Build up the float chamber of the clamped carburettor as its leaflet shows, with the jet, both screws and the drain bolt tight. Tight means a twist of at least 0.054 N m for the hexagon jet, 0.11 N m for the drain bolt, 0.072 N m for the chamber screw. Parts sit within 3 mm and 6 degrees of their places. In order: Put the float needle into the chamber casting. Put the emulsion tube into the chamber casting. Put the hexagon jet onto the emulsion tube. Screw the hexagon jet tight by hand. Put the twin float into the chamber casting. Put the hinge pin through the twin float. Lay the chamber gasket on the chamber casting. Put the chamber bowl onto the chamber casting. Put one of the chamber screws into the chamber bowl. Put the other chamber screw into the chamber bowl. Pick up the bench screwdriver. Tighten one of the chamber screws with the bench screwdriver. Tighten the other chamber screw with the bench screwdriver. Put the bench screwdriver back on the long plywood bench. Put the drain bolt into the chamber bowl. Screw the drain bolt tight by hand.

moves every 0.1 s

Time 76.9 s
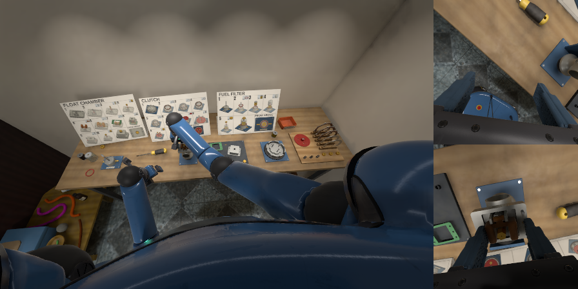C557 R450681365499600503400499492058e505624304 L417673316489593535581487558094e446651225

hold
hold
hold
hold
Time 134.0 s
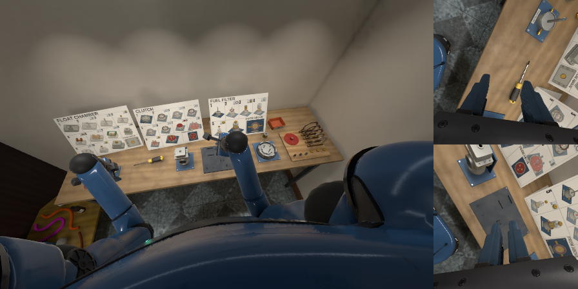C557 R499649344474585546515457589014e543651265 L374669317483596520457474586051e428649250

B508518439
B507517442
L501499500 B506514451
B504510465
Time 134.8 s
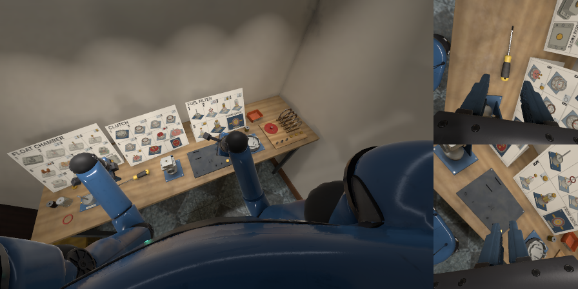C557 R499649344474585546515457589014e543651264 L374669317484597520457474586051e429649250

hold
hold
L497507503497500498500
L494514504494500495500
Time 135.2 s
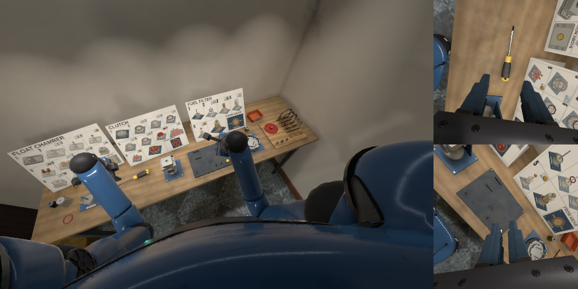C557 R499649344474585546515457589014e543651264 L374670317485597519456476587051e428649251

L492519506492500493500
L490523507490499492500
L490527507490499492500
L490530507491500493500
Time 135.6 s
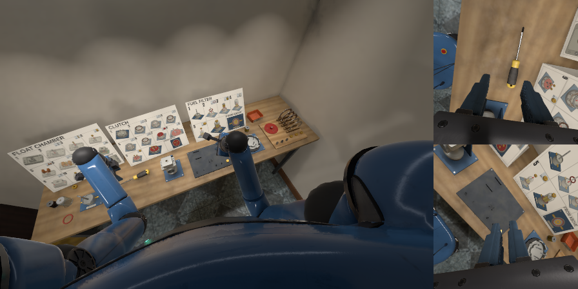C557 R499649344474585546515457589014e543651264 L370680320496600504454494589051e421645259

L490536509495500496500
L490541511
L490543512
L490542512
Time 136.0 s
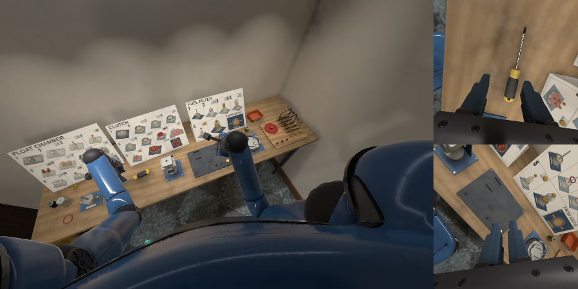C557 R499649344474585546515457589014e543651264 L366696324500600499454501589051e417642264

L491539511
L491534510
L493526508
L495517506
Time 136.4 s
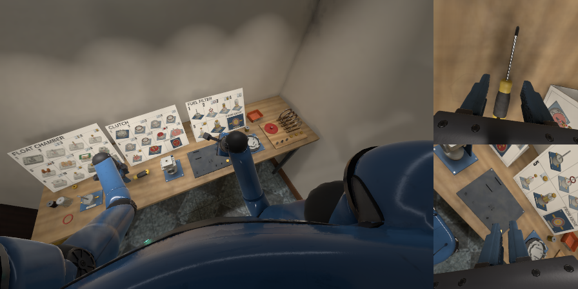C557 R499649344474585546515457589014e544651264 L361713329500600499454501589051e412639269

L498508503
hold
L501500500500500500500
hold
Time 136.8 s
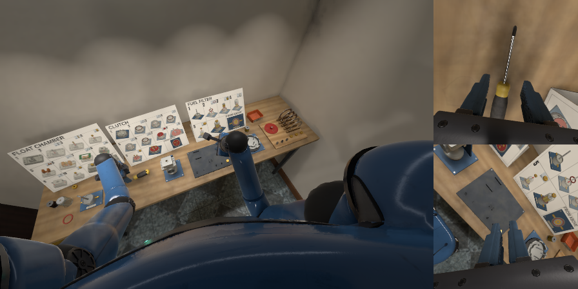C557 R499649344474585546515457589014e543651264 L361715330500600500454500589051e411638271

L500500500
L499501500500500500490
L499507500
L499513500500501500480
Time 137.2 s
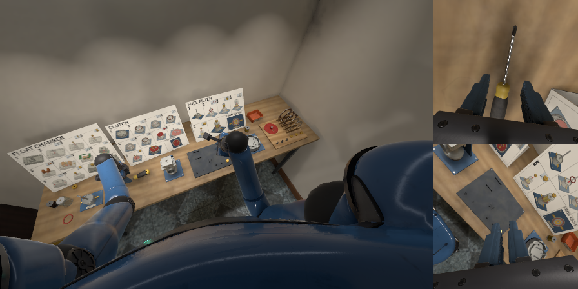C557 R499649344474585546515457589014e543651264 L361717330500600500454500589051e411637271

L500516499
L500517499500501500474
L499516500
L499512501501501500500
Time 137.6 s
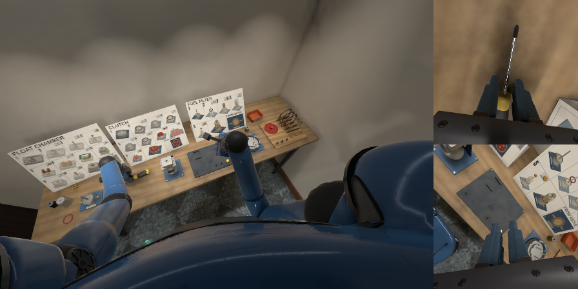C557 R499649344474585546515457589014e543651264 L360724329500600499455501589025e408635274

L500506500
hold
hold
L500500499500500500476
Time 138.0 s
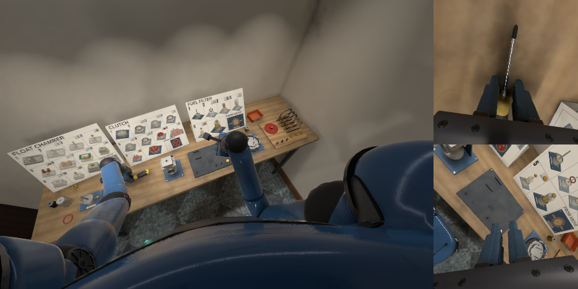C557 R499649344474585546515457589014e543651264 L360726329500600500456500590025e408634274

L500500500
hold
hold
hold
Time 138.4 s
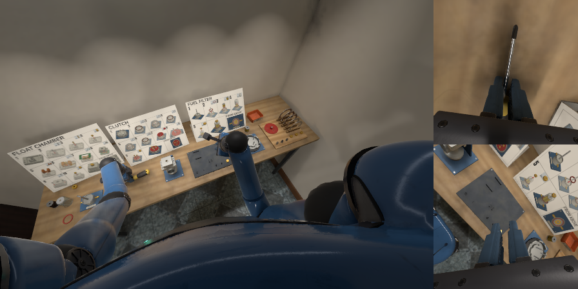C557 R499649344474585546515457589014e543651264 L360726329500600500456500590007e408634274

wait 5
L501499500
hold
hold
hold
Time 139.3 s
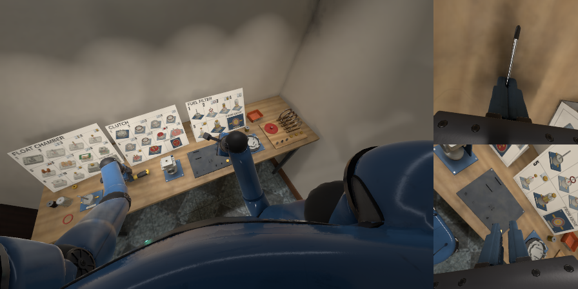C557 R499649344474585546515457589014e543651264 L361726330500600500456500590005e408634274

R493499501502493498500 L500488499
R484499503504484495500 L501475498
R476499505505477493500 L505465494
R471498506506472492500 L509457490
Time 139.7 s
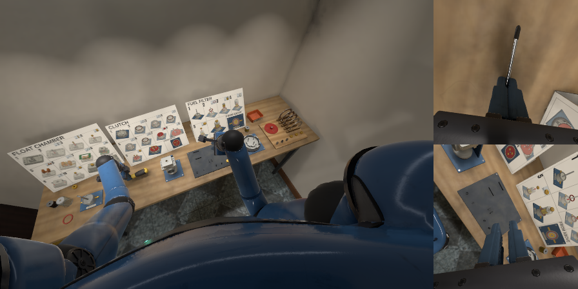C557 R493649345471585544493452588014e541650267 L361716328500600500456500590005e412639269

R469498506508469491500 L511453488
R468497505509467491500 L512452487
R467496504509467492500 L513452486
R467495503509468492500 L515456490501501499500
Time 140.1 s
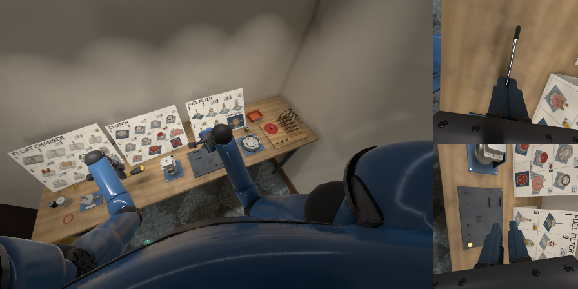C557 R479647348462584538447447566014e535648274 L366696323500600501456499590005e418644262

R466495502510468493500 L525472505511504494500
R466495500510468493500 L536489521521506489500
R467494499511468494500 L542496529527506486500
R466493498512468495500 L544494532529504485500
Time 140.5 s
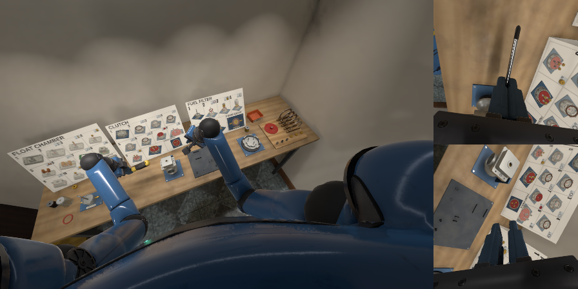C557 R464645348455584530419447524014e529646281 L381688330514595526461481590005e424647255

R467492498512468495500 L543487530530502484500
R467491496513468495500 L541480527531500483500
R467491495513468496500 L537472523530498482500
R467491494513468496512 L533466519529496482500
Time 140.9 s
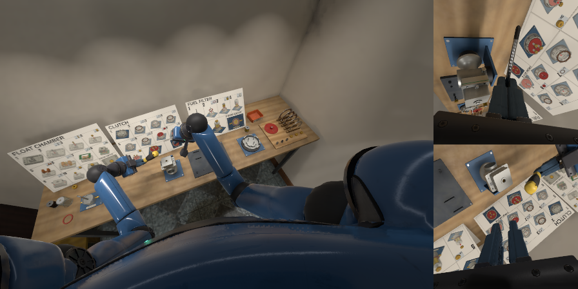C557 R449642347448582522416454473014e521642286 L398680341534569563453454576005e431650246

R467490493514468497500 L526462514527494483500
R467489491514469498536 L519463509524494484500
R470489491513471499500 L512470505518495487500
R472490492512473500537 L507479502512496490500
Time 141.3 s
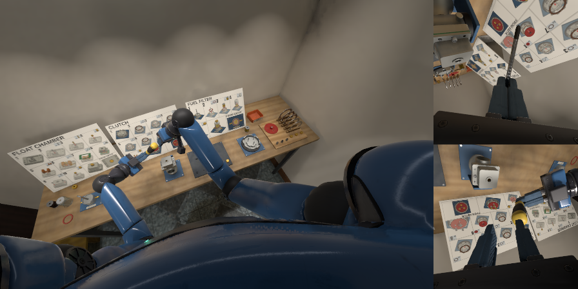C557 R434638344443581513438467429039e514637290 L407665346540535584436445554005e438651239

R479492493510479500500 L504489501506498495500
R486494495507486500500
R493497498503493500500 L500499500501500500500
R498499499501498500500
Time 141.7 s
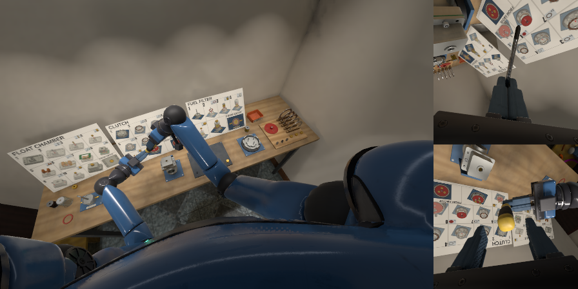C557 R428635342440580508456476413062e510635292 L408662346540529587433445549005e439651237

hold
hold
R501500500
hold
R501500500
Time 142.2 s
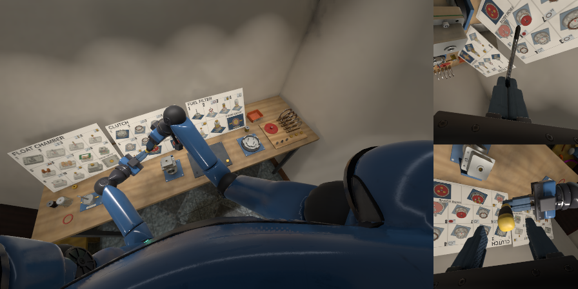C557 R428635342440580509456476413062e510635292 L408662346540529587433445549005e439651237

hold
R501500500
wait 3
R493508501
R485517502501500499494
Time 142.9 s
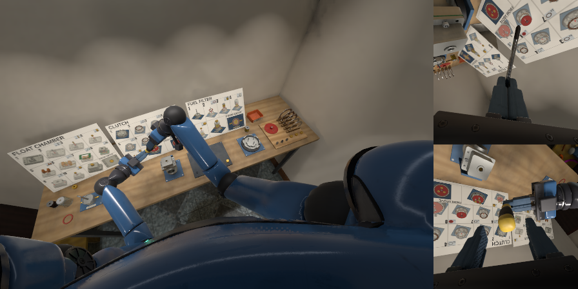C557 R427637342440580508456476413062e510635292 L408662346540529587433445549005e439651237

R481522503
R480524502500500500489
R480525502
R481524503500500501487
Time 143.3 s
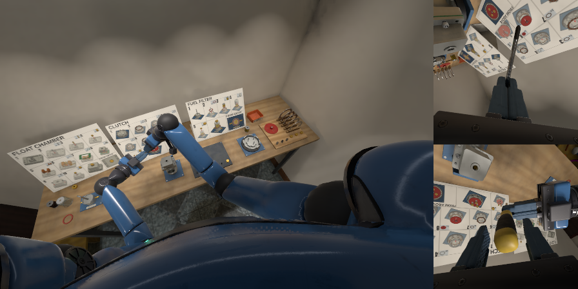C557 R418647343441580509456477413051e508634291 L408662346540529587433445549005e439651237

R485521502
R489516501
R494509501
hold
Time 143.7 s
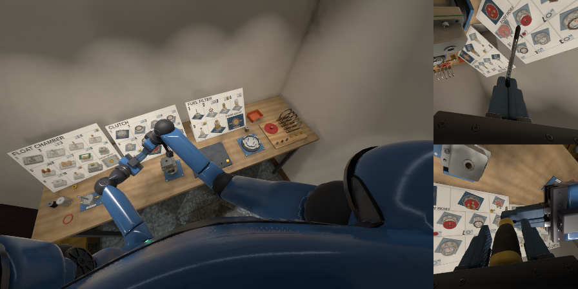C557 R413655344441580509456477413048e506633291 L408662346540529587433445549005e439651237

hold
R500499499500501500460
R500499500500500500460
R500500500500500500460
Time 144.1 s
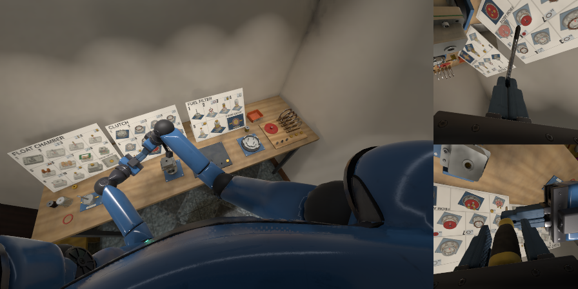C557 R413654344441580509456477413048e506633291 L408662346540529587433445549005e439651237

hold
R500500499500500500467
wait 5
L500499500500500499523
hold
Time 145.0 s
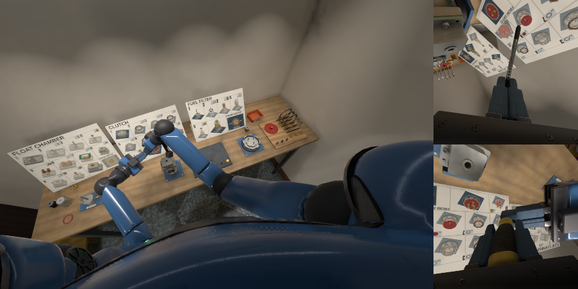C557 R413654344441580509456477413030e506633291 L408662346540529587433445549005e439651237

L500499500
hold
hold
hold
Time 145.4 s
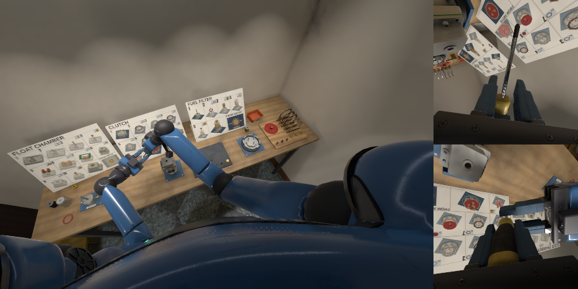C557 R413655344441580509456477413030e506633290 L408662346540528587433445549028e439651237

L499499496
L496497488
L492494480
L488491474
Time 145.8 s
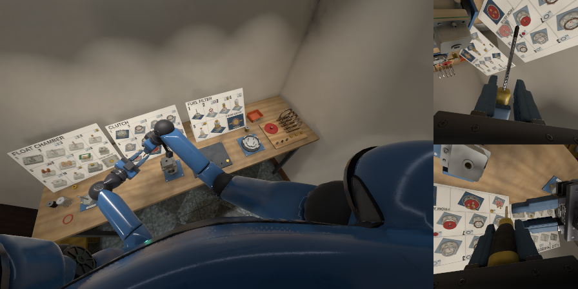C557 R413655344441580509456477413030e506633290 L405660340540528587432445549028e441651236

L483491473500498500500
L476494477500495500500
R501499500502497499500 L475498483500493500500
R503499501506491497500 L479499489500494500500
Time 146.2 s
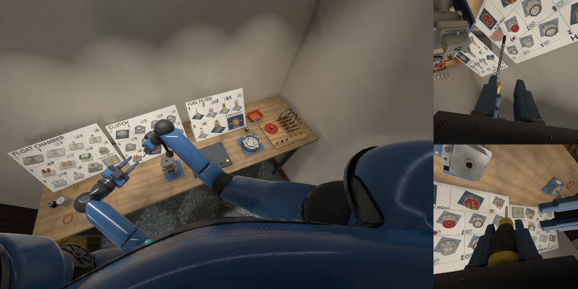C557 R413654344441580509459479411030e506633291 L395658331534528590429445544028e442651235

R505499502511485494500 L486500494500496500500
R507499502514480492500 L494500498
R508499502516476491500
R509498502516474491500
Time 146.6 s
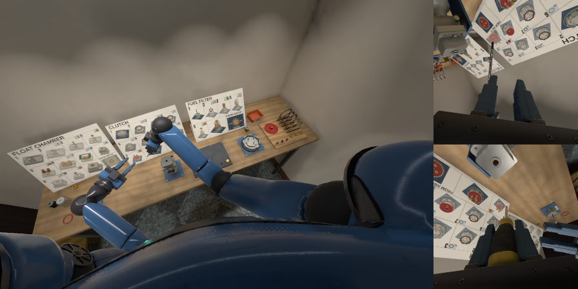C557 R416654345449585509489503401030e504632292 L393658330531528591428445542028e442651234

R509498501516473490500
R509498501515473490500
R509497502514473490500
R510496502514472490500
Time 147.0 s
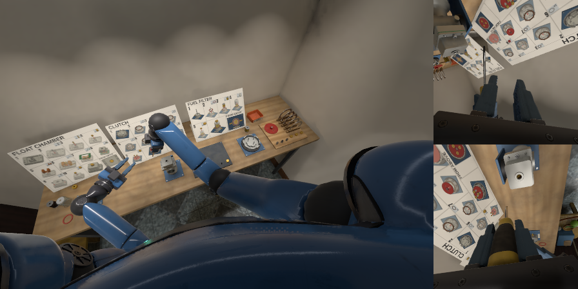C557 R420653346458590509532524408030e502630293 L393658330531528591428445542028e442651234

R510497502513471490500
R510496501512471490500
R510495501512471490500
R510495501511471490500
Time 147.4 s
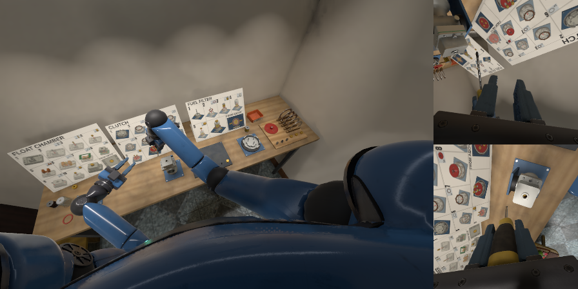C557 R424652346468594510571530437030e500628294 L393658330531528591428445542028e442651234

R511495501510470490500
R511494501508470490500
R511493501508470490500
R512493501507470490500
